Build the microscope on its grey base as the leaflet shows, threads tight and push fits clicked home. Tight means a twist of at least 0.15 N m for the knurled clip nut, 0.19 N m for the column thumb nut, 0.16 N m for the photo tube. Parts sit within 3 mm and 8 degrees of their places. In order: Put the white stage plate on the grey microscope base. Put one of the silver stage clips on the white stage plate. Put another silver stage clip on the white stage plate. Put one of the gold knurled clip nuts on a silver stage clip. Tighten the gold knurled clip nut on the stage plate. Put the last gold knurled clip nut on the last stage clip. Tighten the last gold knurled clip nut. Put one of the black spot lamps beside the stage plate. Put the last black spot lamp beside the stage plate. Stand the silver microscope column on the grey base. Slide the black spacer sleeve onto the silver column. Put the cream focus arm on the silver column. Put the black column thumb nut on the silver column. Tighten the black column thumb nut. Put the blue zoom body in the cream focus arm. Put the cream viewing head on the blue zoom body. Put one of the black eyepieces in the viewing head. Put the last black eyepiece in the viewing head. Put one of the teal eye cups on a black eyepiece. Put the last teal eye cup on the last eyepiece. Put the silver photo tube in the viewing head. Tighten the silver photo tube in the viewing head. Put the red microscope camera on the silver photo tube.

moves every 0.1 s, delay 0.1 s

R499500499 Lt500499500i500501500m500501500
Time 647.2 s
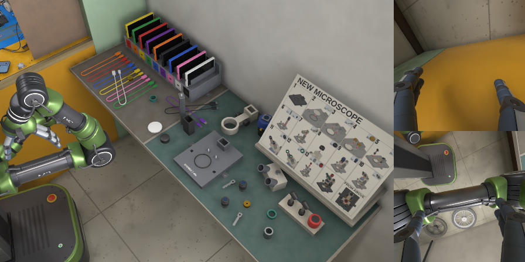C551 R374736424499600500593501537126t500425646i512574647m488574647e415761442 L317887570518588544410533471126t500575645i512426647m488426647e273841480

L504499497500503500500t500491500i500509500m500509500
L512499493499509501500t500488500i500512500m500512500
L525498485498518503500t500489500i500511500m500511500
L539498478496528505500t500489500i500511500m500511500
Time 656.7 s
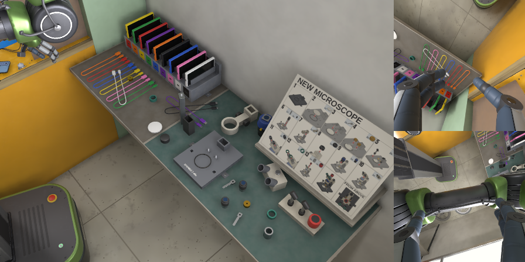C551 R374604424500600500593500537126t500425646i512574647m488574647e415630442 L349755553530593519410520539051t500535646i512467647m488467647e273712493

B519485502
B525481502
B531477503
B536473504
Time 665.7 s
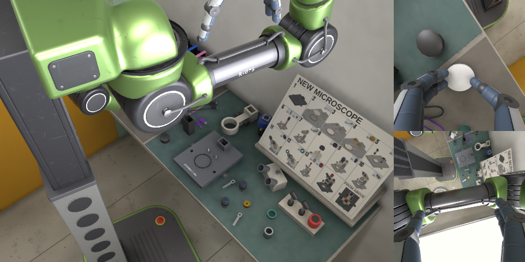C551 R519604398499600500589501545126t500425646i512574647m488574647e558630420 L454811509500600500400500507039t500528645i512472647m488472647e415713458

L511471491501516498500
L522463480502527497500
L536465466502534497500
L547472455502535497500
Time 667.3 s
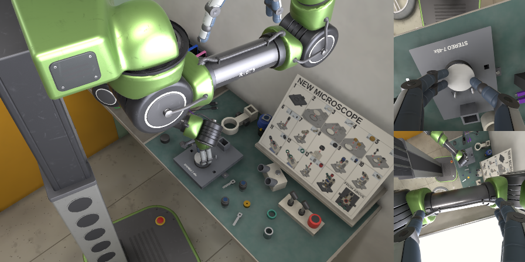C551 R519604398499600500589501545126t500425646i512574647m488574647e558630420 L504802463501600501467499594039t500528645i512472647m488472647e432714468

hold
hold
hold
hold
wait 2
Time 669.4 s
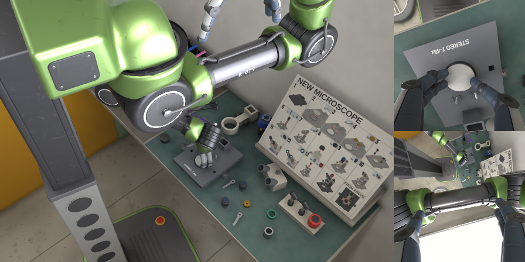C551 R519604398499600500589501545126t500425646i512574647m488574647e558630420 L504806463500600500468500595039t500528645i512472647m488472647e434714468

L498507500
hold
L498508500
hold
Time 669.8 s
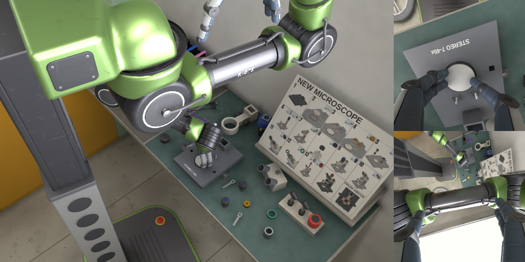C551 R519604398499600500589501545126t500425646i512574647m488574647e558630420 L504806463501600500468500595040t500529645i512472647m488472647e434714468

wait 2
L499503500t500480494i500516496m500516496
L499499499t500490497i500507498m500507498
L499498499t500502500i500497500m500497500
L499497499t500507500i500493500m500494500
L499495499t500508500i500492500m500492500
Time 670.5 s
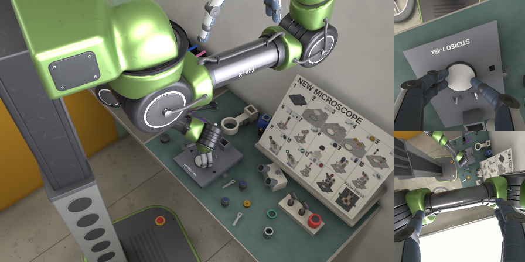C551 R519604398499600500589501545126t500425646i512574647m488574647e558630420 L504806463500600500468500595041t500529645i512472646m488471646e434714468

L498493499t500506500i500495500m500495500
L498490500t500502500
L499487500
L499488500
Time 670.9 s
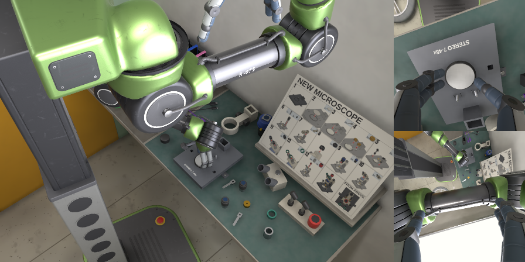C551 R519604398499600500589501545126t500425646i512574647m488574647e558630420 L504803462500600500468500595053t500536645i512466647m488465646e433714468

L500491500
L500495500
hold
hold
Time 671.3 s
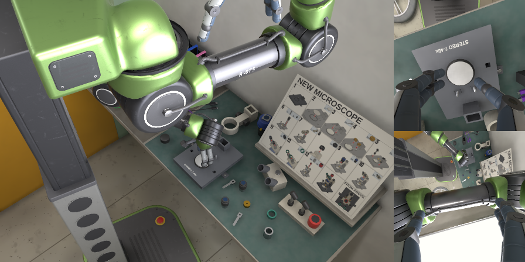C551 R519604398499600500589501545126t500425646i512574647m488574647e558630420 L504800463500600500468500595053t500536645i512466647m488465646e432714468

hold
R497507510501504506500t500508500i500492500m500492500 L505495495500507500500t500492500i500508500m500508500
R495516522502508514500t500512500i500488500m500488500 L512490489499515500500t500488500i500512500m500512500
R494528538503514524500t500511500i500489500m500489500 L525486481498528500500t500488500i500512500m500512500
R495537550503520531500t500510499i500490499m500490499 L535486474498539500500t500495500i500504500m500504500
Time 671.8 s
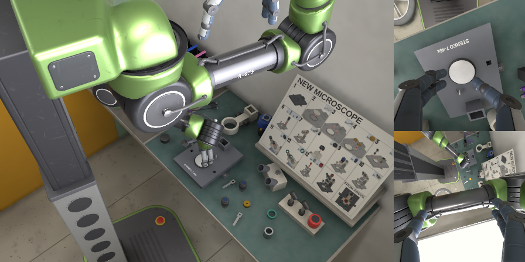C551 R518606401493600501591506542116t500432646i512566647m488566647e557634420 L506799461500600500475500597041t500530645i512472647m488471647e432714468

R497544558503525535500t500511500i500489500m500489500 L542490468497548501500t500494499i500505499m500504499
R499548561503528536500t500511500i500489500m500489500 L544497466497553501500t500497500i500503500m500503500
R501551561502530535500t500512500i500488500m500488500 L543505467497554501500t500496500i500505500m500504500
R503553560502531534500t500511500i500489500m500489500 L539513469497553500500m500504501
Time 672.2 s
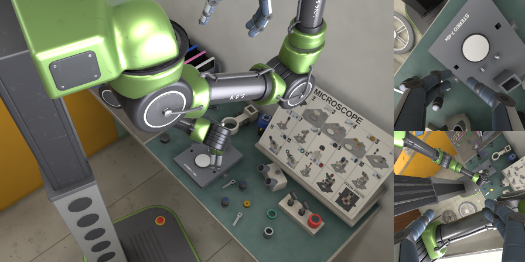C551 R516622422453588511588545515086t500448646i512551647m488551647e547670412 L521796450497600497534504594025t500521645i512479646m488479646e441713464

R506556558502532532500t500511500i500489500m500489500 L531517476497546500500t500493498i500506499m500505499
R509559556501532531500t500511500i500488500m500488500 L522518484498537500500t500499500i500501500m500502500
R512562552501533529500t500512500i500488500m500488500 L512515491498525499500
R515564549501534527500t500512500i500488500m500488500 L506510496499516499500
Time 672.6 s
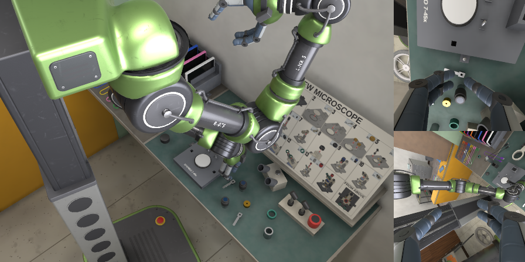C551 R518638440433568530568572490062t500460646i512539647m488539647e533690402 L531801443494600496573507568017t500517644i512484646m488483646e446712462

R518566544501536524500t500512500i500488500m500488500 L502505498
R521568539501537522500t500513500i500487500m500487500
R525570532501539520500t500513500i500487500m500487500
R529571526501540518500t500511497i500492498m500492498
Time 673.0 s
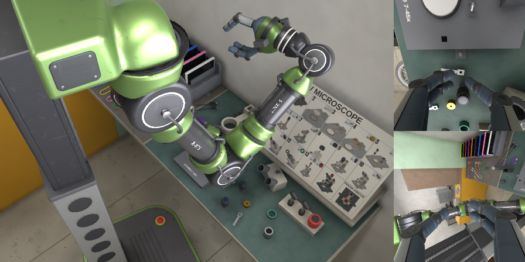C551 R523660457433546558534589469033t500475646i512524647m488524647e510707388 L533804441494600496582507556019t500519645i512483646m488482646e447712462

R534570519501542515500t500503500i500497500m500497500
R538568511501544513500t500510496i500492497m500492497
R543566501500545512500t500520491i500483494m500483494
R546563492499546511500t500503499i500497499m500497499
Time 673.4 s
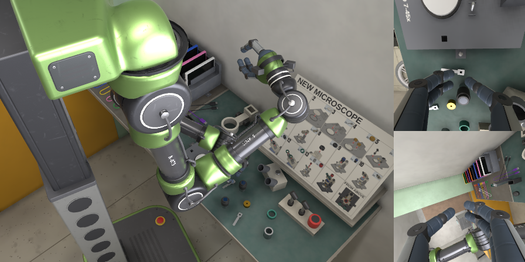C551 R535683465459534585499593462014t500485644i512516646m488516646e486714375 L533804441494600496582507556019t500519645i512483646m488482646e447712462

R547560482497545510500t500491504i500506503m500506503
R547557473496544509500
R546554464495543509500i500505502m500505502
R543551458494542509500
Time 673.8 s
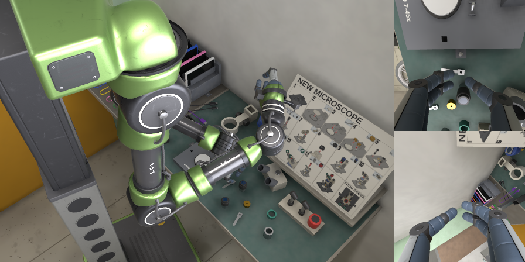C551 R552704461502534594469590469011t500486645i512514646m488514646e468714367 L533804441494600496582507557019t500519645i512483646m488482646e447712462

R539549452493540510500
R534549448492538511500
R528548444492537512500
R523548441492536513500
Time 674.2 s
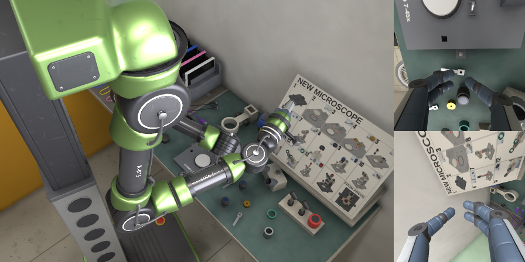C551 R567722445539543582447583482015t500483645i512515647m488515647e457711362 L533804441494600496582507557019t500519645i512483646m488482646e448712462

R516547440491534514500
R510548439491533516500
R502548439490531518500
R495549439490530519500
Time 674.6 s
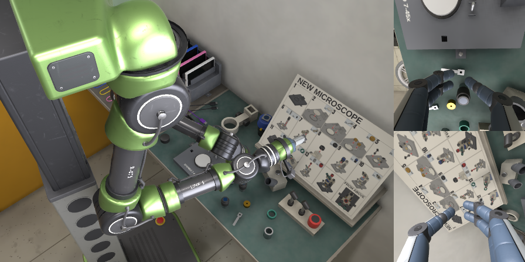C551 R574739425559558557431572498015t500483645i512515647m488515647e450709359 L533804441494600496582507557019t500519645i512483646m488482646e448712462

R486550441490529522500
R479550442491528523500
R471548446491526525500
R464547450492525527500
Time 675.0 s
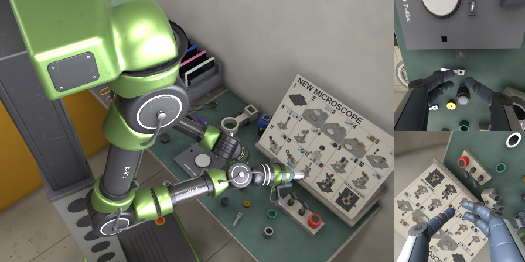C551 R571756404557577529418554517015t500483645i512515647m488515647e446708358 L533804441494600496582507557019t500519645i512483646m488482646e448712462

R456545455492523529500
R449543461493522530500
R445538468494519531500
R445532475495517530500
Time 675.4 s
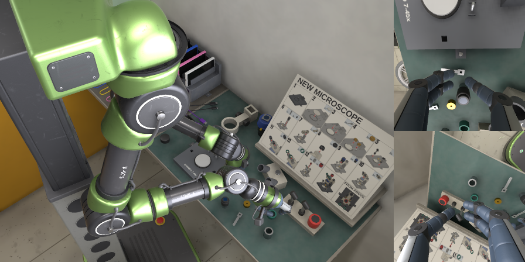C551 R555774386531595507412526539015t500483645i512515647m488515647e444707357 L533804441494600496582507557019t500519645i512483646m488482646e448712462

R452523483497513526500
R461516490498510520500
R475508495499506513500
hold
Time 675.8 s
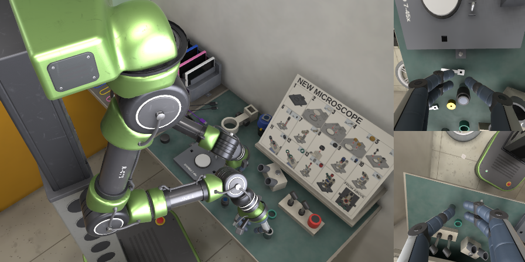C551 R539782379503600500415502552015t500483645i512515647m488515647e444707358 L533804441494600496582507557019t500519645i512483646m488482646e448712462

hold
hold
hold
L499506502500501500500
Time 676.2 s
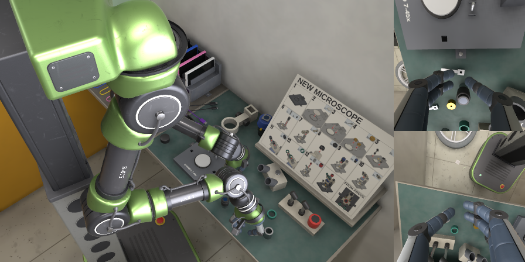C551 R537783379499600500415499553015t500483645i512515647m488515647e444707358 L533804441494600496582507557019t500519645i512483646m488482646e448712462

L499512503500502500500
L499517503
L499518502
L499514501
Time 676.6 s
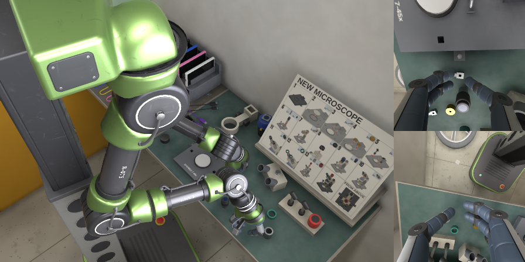C551 R537783379499600500415499553015t500483645i512515647m488515647e444707358 L533808442494600496583507555019t500519645i512483646m488482646e449711462

L499510500
hold
hold
hold
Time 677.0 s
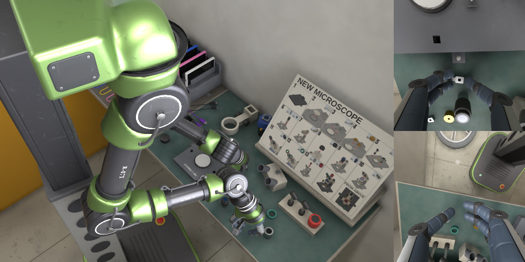C551 R537783379499600500415499553015t500483645i512515647m488515647e444707358 L533811442494600496583507555019t500519645i512483646m488482646e451711461

hold
hold
hold
L499499501
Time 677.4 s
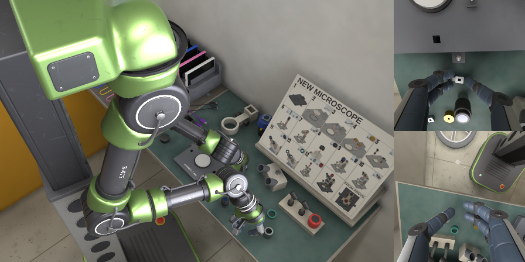C551 R537783379499600500415499553015t500483645i512515647m488515647e444707358 L533811442494600496583507555019t500519645i512483646m488482646e451711461

hold
hold
hold
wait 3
Lt500496500i500504500m500505500
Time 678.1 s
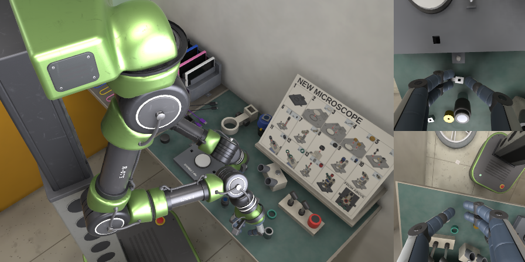C551 R537783379499600500415499553015t500483645i512515647m488515647e444707358 L533811442494600496583507555019t500519645i512483646m488482646e451711461

hold
Lt500496500i500505500m500505500
Lt500496500i500505500m500505500
Lt500496500i500505500m500505500
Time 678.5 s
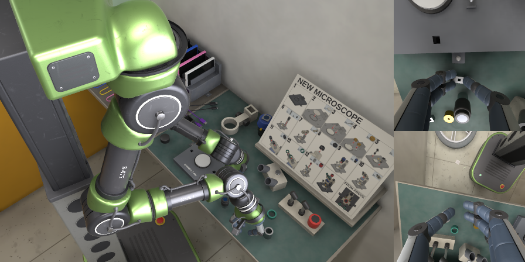C551 R537783379499600500415499553015t500483645i512515647m488515647e444707358 L533811442494600496583507555011t500515645i512487646m488487647e451711461

Lt500501500i500505500m500501500
Li500505500
Li500505500
Lt500497499i500501499m500503499
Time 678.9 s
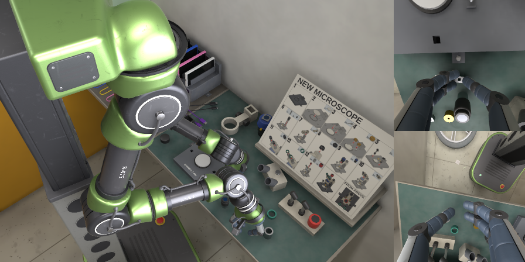C551 R537783379499600500415499553015t500483645i512515647m488515647e444707358 L532811442494600496583507555007t500515645i512493647m488488647e451711461

Lt500494498i500502498m500505498
hold
hold
hold
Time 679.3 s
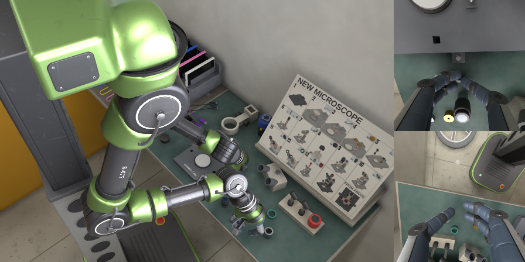C551 R537783379499600500415499553015t500483645i512515647m488515647e444707358 L533811442494600496583507555000t500510644i512495645m488491646e451711461

L499499500t500497499i500501500m500504499
Lt500497499i500502500m500505499
Lt500497499i500502499m500505498
Lt500496499i500502499m500505498
Lt500496498i500502499
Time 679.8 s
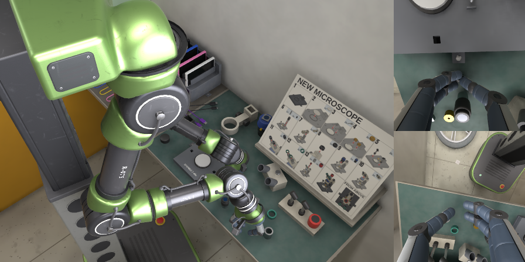C551 R537783379499600500415499553015t500483645i512515647m488515647e444707358 L532811442494600496583507555000t500509643i512497644m488492646e451711461

hold
hold
L498498498
L496497495
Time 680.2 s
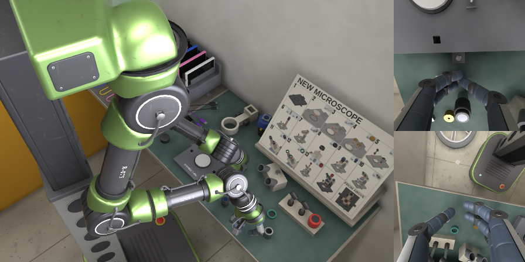C551 R537783379499600500415499553015t500483645i512515647m488515647e444707358 L532811442494600496583507555000t500509643i512498644m488491646e451711461

L493498490
L491499487
L490499485
L491499486
